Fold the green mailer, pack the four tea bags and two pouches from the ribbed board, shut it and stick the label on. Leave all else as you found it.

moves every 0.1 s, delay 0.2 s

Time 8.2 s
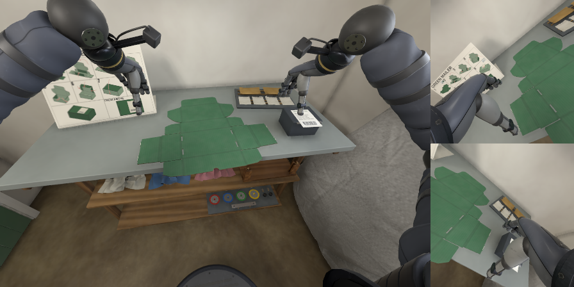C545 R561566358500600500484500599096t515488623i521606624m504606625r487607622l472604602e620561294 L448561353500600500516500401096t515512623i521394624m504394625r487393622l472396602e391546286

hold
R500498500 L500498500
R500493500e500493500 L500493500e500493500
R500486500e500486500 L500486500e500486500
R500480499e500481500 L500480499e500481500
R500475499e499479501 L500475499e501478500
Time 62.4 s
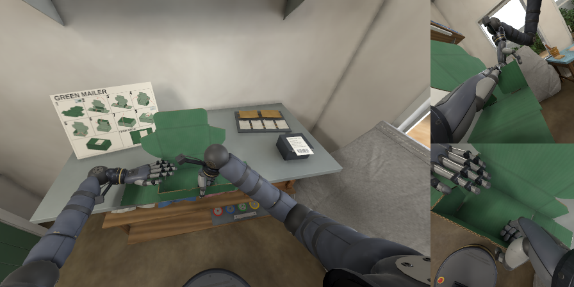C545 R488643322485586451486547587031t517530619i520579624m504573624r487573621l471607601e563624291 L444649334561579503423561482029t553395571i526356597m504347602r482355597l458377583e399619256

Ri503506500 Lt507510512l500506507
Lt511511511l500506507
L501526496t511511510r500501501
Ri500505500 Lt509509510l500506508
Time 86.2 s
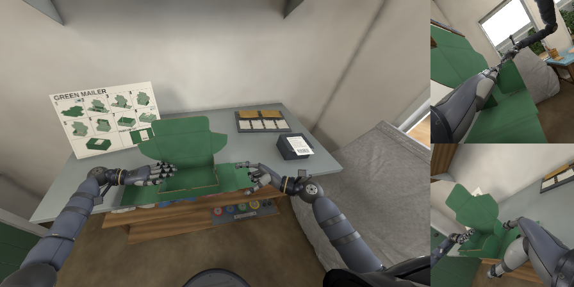C545 R527629329404526485485499599096t515488623i523604625m506606625r490540566l479539560e601625238 L445648332561579502423561481027t546394574i526356597m504347602r482355598l461377585e398619254

Ll497509508
hold
hold
Ll496508508
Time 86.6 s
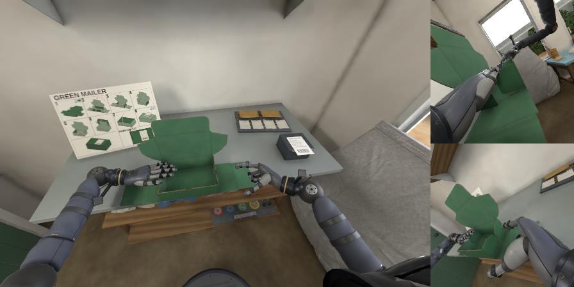C545 R527629329404526485485499599096t515488623i523604625m506606625r490540566l479539560e601625237 L445648332561579502423560481027t546394574i526356597m504347602r482355598l461378586e398619253

hold
hold
Lt512508507
hold
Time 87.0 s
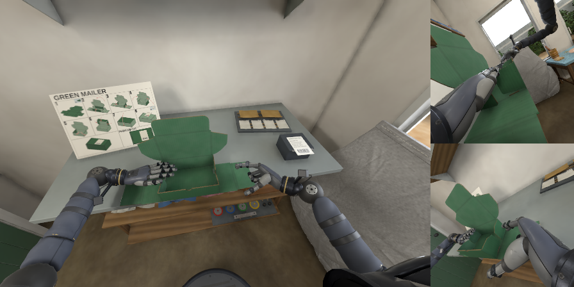C545 R527629329404526485485499599096t515488623i523604625m506606625r490540566l479539560e601625238 L445648332561579502423560481027t546394574i526356597m504347602r482355598l460377585e398619254

hold
Lt512509506
Lt513509506
Lt516510506
Lt515510506
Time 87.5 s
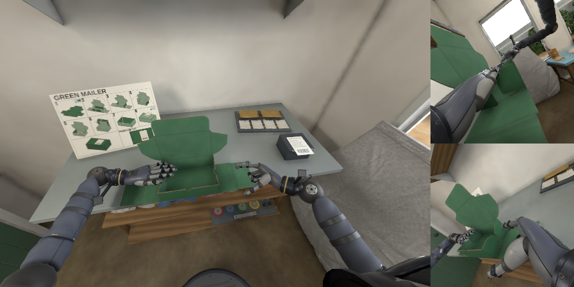C545 R527629329404526485485499599096t515488623i523604625m506606625r490540566l479539560e601625237 L445648332561579502423560481027t546394574i526356597m504347602r482355598l460377585e398619254

Lt516510506
hold
Lt513509507
Lt513509507
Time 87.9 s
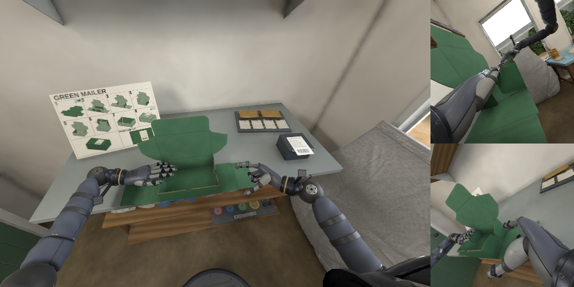C545 R527629329404526485485499599096t515488623i523604625m506606625r490540566l479539560e601625237 L445648332561579501423560480028t549395574i526356597m504347602r482355598l460377585e398619254

Lt511508507
hold
Lt508507507
hold
hold
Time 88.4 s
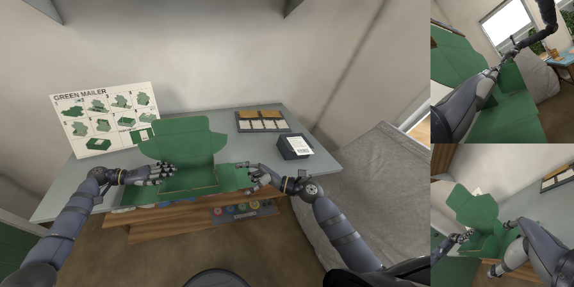C545 R527629329404526485485499599096t515488623i523604625m506606625r490540566l479539560e601625237 L445648332561579501423560480028t549394574i526356597m504347602r482355598l460377585e398619254

hold
Lt510508507l496510509
hold
Lt511509507
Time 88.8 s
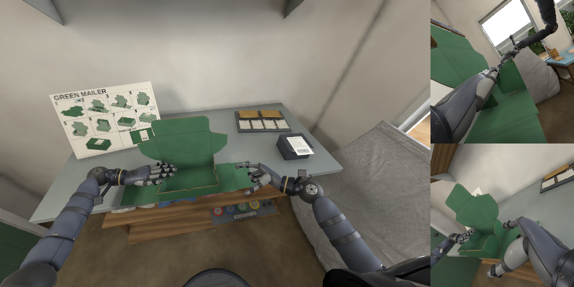C545 R527629329404526485485499599096t515488623i523604625m506606625r490540566l479539560e601625237 L445648332561579502423561481027t547394574i526356597m504347602r482355598l460377585e398619254

hold
hold
Lt512508507
hold
Lt510508507
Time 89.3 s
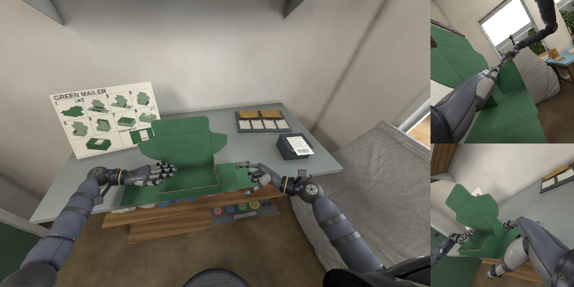C545 R527629329404526485485499599096t515488623i523604625m506606625r490540566l479539560e601625237 L445648332561579501423560481028t547394574i526356597m504347602r482355598l460378586e398619254

Lt511508507
Lt511508506
Ll496508508
Lt512508506
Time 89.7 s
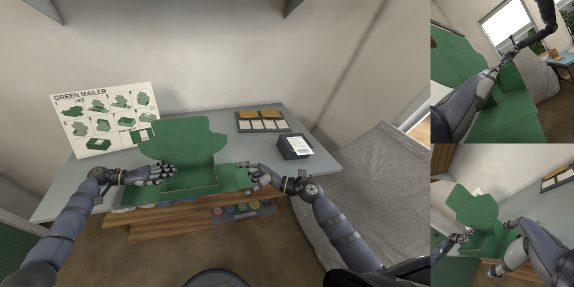C545 R527629329404526485485499599096t515488623i523604625m506606625r490540566l479539560e601625237 L445648332561579502423560481027t546394575i526356597m504347602r482355598l460378586e398619254

Ll497508507
Lt513509506
Lt512508506l497508508
Ll497509509
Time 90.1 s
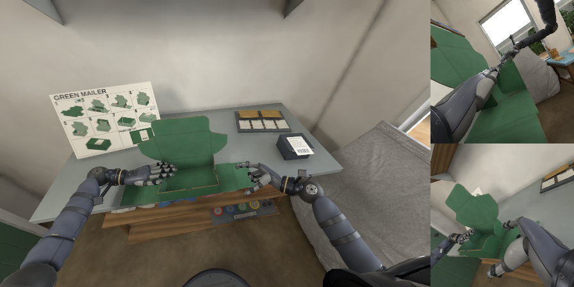C545 R527629329404526485485499599096t515488623i523604625m506606625r490540566l479539560e601625237 L445648332561579501423560481027t546394574i526356597m504347602r482355598l460378586e398619254

Ll497509509
Lt511507507l497509509
Lt510507507
hold
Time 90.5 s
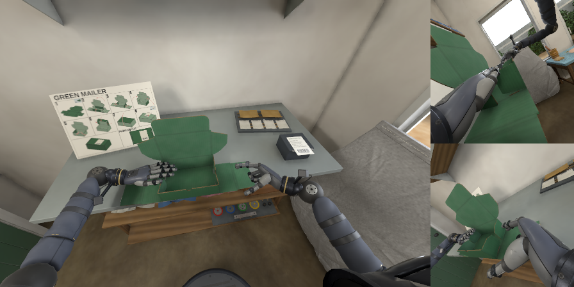C545 R527629329404526485485499599096t515488623i523604625m506606625r490540566l479539560e601625237 L445648332561579501423560481028t547394574i526356597m504347602r482355598l460377585e398619254

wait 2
Lt512508506
Lt512509506
Lt513509506
Lt513509507
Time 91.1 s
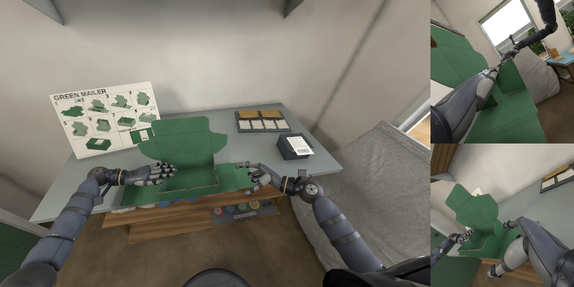C545 R527629329404526485485499599096t515488623i523604625m506606625r490540566l479539560e601625237 L445648332561579502423560481027t547394574i526356597m504347602r482355598l460377585e398619254

Lt512508507
hold
Lt510508507
Lt511508507
Lt510508507l498509509
hold
Lt509507507
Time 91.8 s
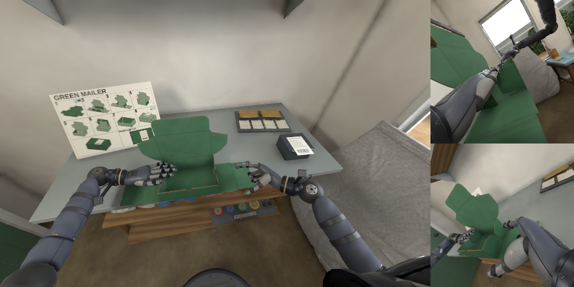C545 R527629329404526485485499599096t515488623i523604625m506606625r490540566l479539560e601625237 L445648332561579501423560481027t547394574i526356597m504347602r482355598l460377585e398619254

Lt510508507l497509509
Lt509507507
Lt510508507
Lt509507507
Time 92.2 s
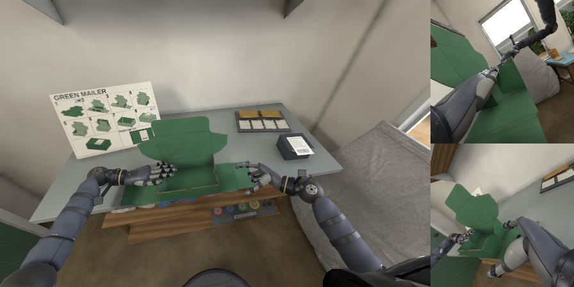C545 R527629329404526485485499599096t515488623i523604625m506606625r490540566l479539560e601625237 L445648332561579502423560481027t546394574i526356597m504347602r482355598l461377585e398619254

Lt510507507
Lt509506507
Lt510507507
Ll496510509
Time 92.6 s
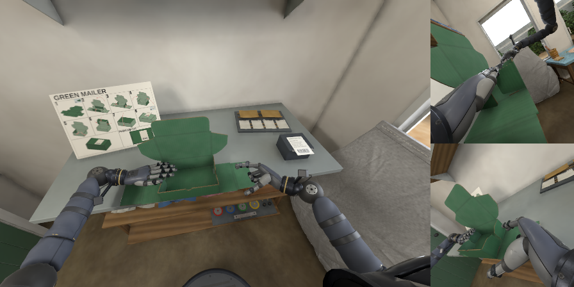C545 R527629329404526485485499599096t515488623i523604625m506606625r490540566l479539560e601625237 L445648332561579502423560481027t545393575i526356597m504347602r482355598l461377585e398619254

hold
Lt510507506
Lt512508506
Lt513508506
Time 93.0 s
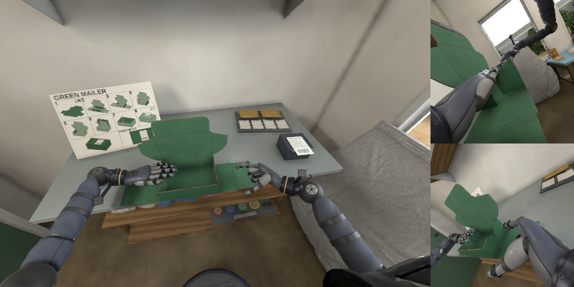C545 R527629329404526485485499599096t515488623i523604625m506606625r490540566l479539560e601625237 L445649332561579502423560481027t544393575i526356597m504347602r482355598l460378586e398619253

Lt514509506l496508508
Lt515509506
Lt515509506
Lt516509506
Lt514508506
Lt514509506
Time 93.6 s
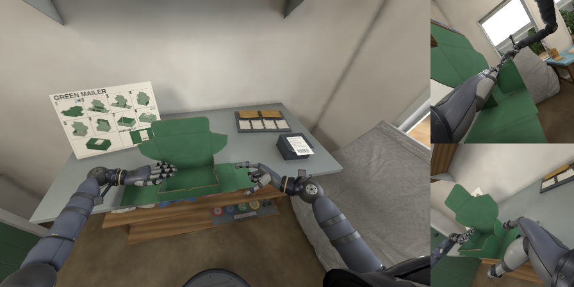C545 R527629329404526485485499599096t515488623i523604625m506606625r490540566l479539560e601625237 L445648332561579502423560481027t546394574i526356597m504347602r482355598l460377585e398619254

hold
hold
Lt512508507l497509509
Lt512509507
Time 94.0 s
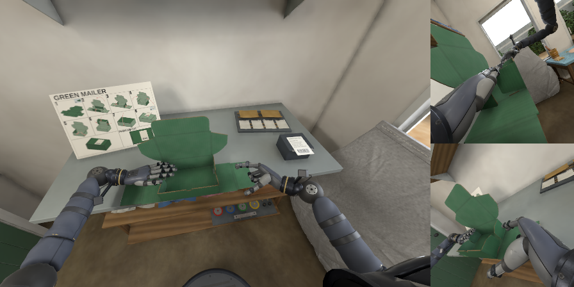C545 R527629329404526485485499599096t515488623i523604625m506606625r490540566l479539560e601625237 L445648332561579501423560481028t548394573i526356597m504347602r482355598l460377585e398619254

Lt510508507
Lt510509508
Lt510508507
Lt511509507
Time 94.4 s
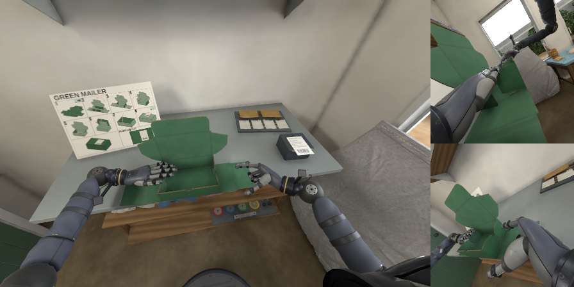C545 R527629329404526485485499599096t515488623i523604625m506606625r490540566l479539560e601625237 L445648332561579501423560481028t548394574i526356597m504347602r482355598l460377585e398619254

Lt510508507
hold
Ll497510510
Lt509508508
Lt508507508
Lt507506507l497510509
Ll497509509
Ll497509509
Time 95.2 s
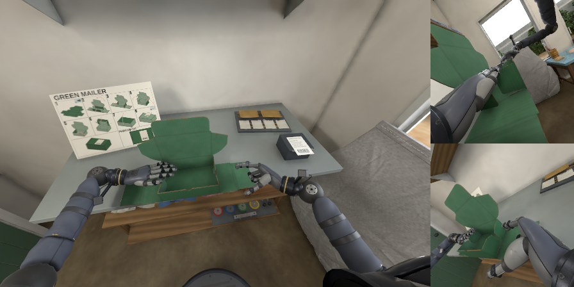C545 R527629329404526485485499599096t515488623i523604625m506606625r490540566l479539560e601625238 L445648332561579502423561481027t546394575i526356597m504347602r482355598l460377586e398619254

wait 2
Lt510507506
hold
Lt511507506
L500524497
L500524499
L500524499t512508505l497511510
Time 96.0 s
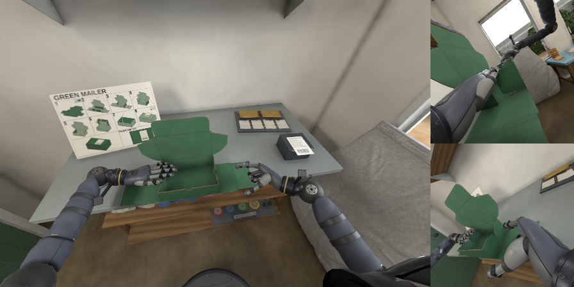C545 R527629329404526485485499599096t515488623i523604625m506606625r490540566l479539560e601625237 L445648332561579502423560481027t546394575i526356597m504347602r482355598l460376584e398619254

hold
Lt513508505l496510509
Lt511507505
Lt510506505l496509509
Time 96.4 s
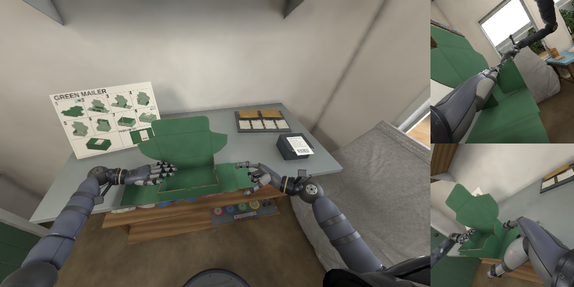C545 R527629329404526485485499599096t515488623i523604625m506606625r490540566l479539560e601625238 L445648333561579502423561481028t547394574i526356597m504347602r482355598l461378586e399619254

Lt511507505
Lt510506505
Lt508505505
hold
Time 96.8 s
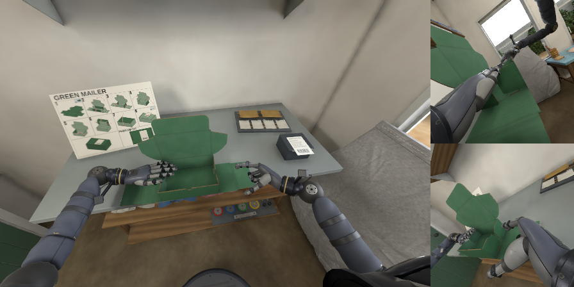C545 R527629329404526485485499599096t515488623i523604625m506606625r490540566l479539560e601625238 L445648333561579502423561481028t547395574i526356597m504347602r482355598l460376584e399619254

hold
Lt507505505
hold
hold
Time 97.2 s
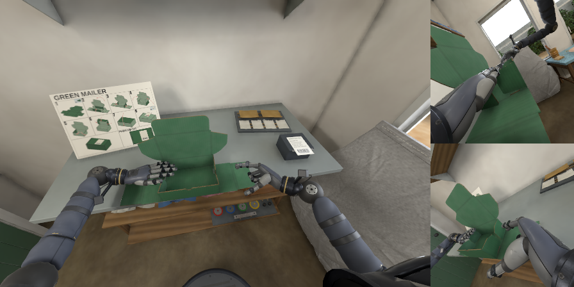C545 R527629329404526485485499599096t515488623i523604625m506606625r490540566l479539560e601625238 L445648333561579502423561482027t546394574i526356597m504347602r482355598l460376584e399619254

hold
Lt509505504
hold
Ll497511511
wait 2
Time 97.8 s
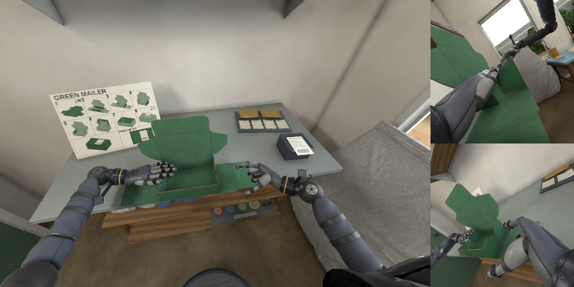C545 R527629329404526485485499599096t515488623i523604625m506606625r490540566l479539560e601625238 L445649333561579503423561482027t546394574i526356597m504347602r482355598l460376584e399619254

Lt509506505l496512511
hold
hold
hold
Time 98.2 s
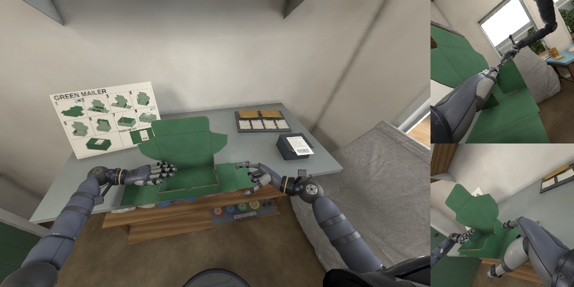C545 R527629329404526485485499599096t515488623i523604625m506606625r490540566l479539560e601625238 L445648333561579503422561482027t546394574i526356597m504347602r482355598l460378586e399619254

Ll496510509
hold
hold
Ll496509508
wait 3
Ll496510509
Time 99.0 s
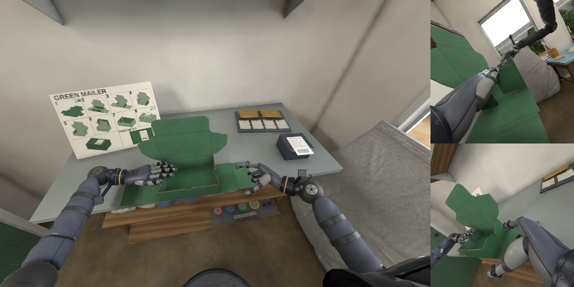C545 R527629329404526485485499599096t515488623i523604625m506606625r490540566l479539560e601625238 L445649333561579502422560482027t546394574i526356597m504347602r482355598l460378586e399619254

hold
hold
Ll496510509
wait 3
Lt509505505
hold
Ll497509509
Lt507506505
Lt509507506l497509509
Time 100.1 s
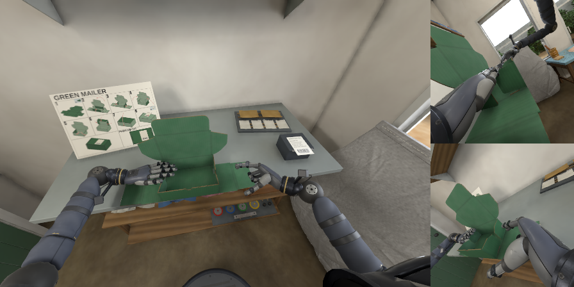C545 R527629329404526485485499599096t515488623i523604625m506606625r490540566l479539560e601625238 L445649333561579502422560482026t547393574i526356597m504347602r482355598l460378586e399619254

Lt512508505l497509509
L500523498t512507505
L500523499
L500523499493501503500l497510510
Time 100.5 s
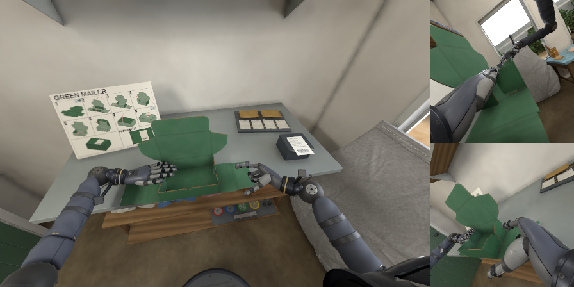C545 R527629329404526485485499599096t515488623i523604625m506606625r490540566l479539560e601625238 L445649333561579503422560482027t547394574i526356597m504347602r482355598l460377584e399619254

hold
hold
L500523497t509507506
Ll497511511
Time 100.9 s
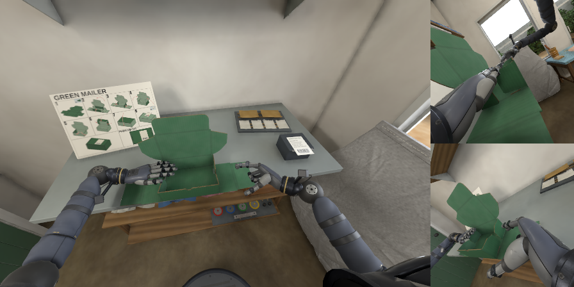C545 R527629329404526485485499599096t515488623i523604625m506606625r490540566l479539560e601625238 L445649334561579503422560482028t549394574i526356597m504347602r482355598l460376584e399619255

Lt508507506
Lt508506506
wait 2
Lt508506505l497512511
Lt509506505
hold
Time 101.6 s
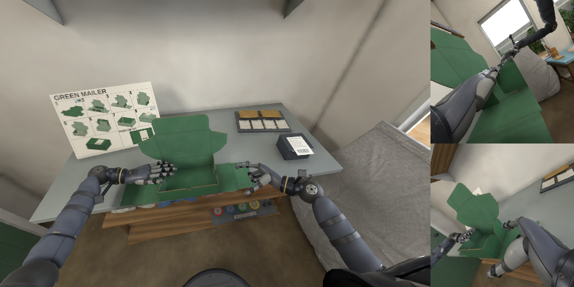C545 R527629329404526485485499599096t515488623i523604625m506606625r490540566l479539560e601625238 L445648334561579503422560482028t548394575i526356597m504347602r482355598l460376584e399619255

Ll497511510
Lt511507505
Lt512508505
hold
Lt513508505
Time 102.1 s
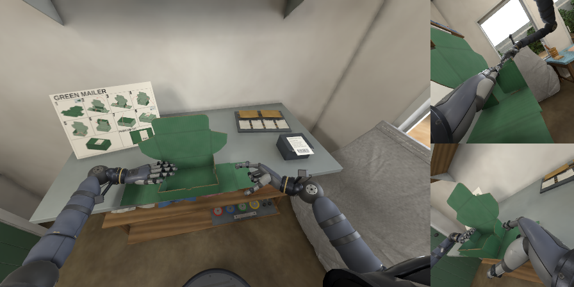C545 R527629329404526485485499599096t515488623i523604625m506606625r490540566l479539560e601625238 L445648334561579503422560482027t548394574i526356597m504347602r482355598l460378586e399619255

Lt513509505
hold
Lt510507505
Lt511507506l497510509
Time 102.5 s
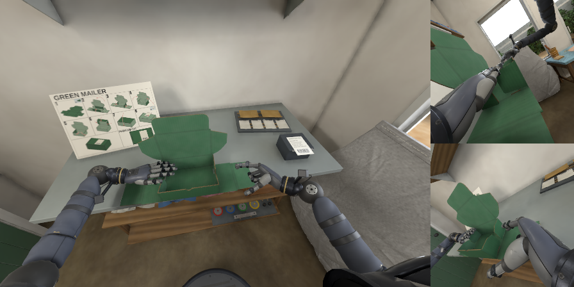C545 R527629329404526485485499599096t515488623i523604625m506606625r490540566l479539560e601625238 L445648334561579502422560482028t550395574i526356597m504347602r482355598l460378586e399619255

hold
Lt508506506l497509508
Lt509508506l497508508
Lt510508506
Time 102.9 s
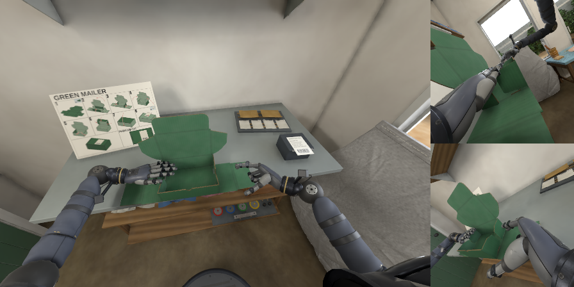C545 R527629329404526485485499599096t515488623i523604625m506606625r490540566l479539560e601625238 L445648334561579502422560482028t551394573i526356597m504347602r482355598l461379586e399619255

Lt511509506
Lt510508506
hold
Lt510507506
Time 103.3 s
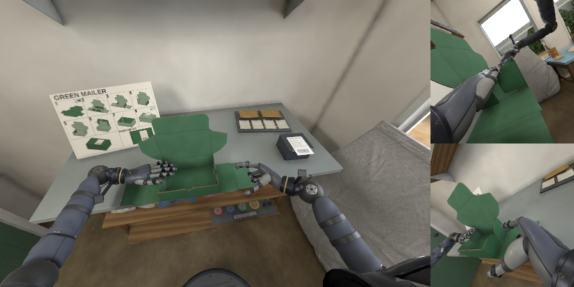C545 R527629329404526485485499599096t515488623i523604625m506606625r490540566l479539560e601625238 L445648334561579502422560482028t550395574i526356597m504347602r482355598l460376584e399619255

hold
Lt509507506
Lt507506507
Lt506506507
Lt505506506
Lt508507506
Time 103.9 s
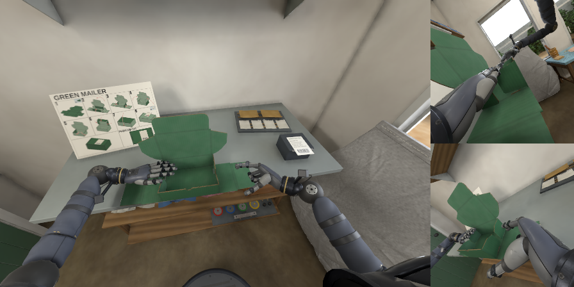C545 R527629329404526485485499599096t515488623i523604625m506606625r490540566l479539560e601625238 L445649334561579502422560482028t549394575i526356597m504347602r482355598l460376584e399619255

hold
Lt509506505
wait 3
Lt508505505
Lt509505504
R499503500499504500500t500513502i500493501m500493500 Lt508505504
R499507493499511500500t500518502i500488501m500488500 Lt509505504
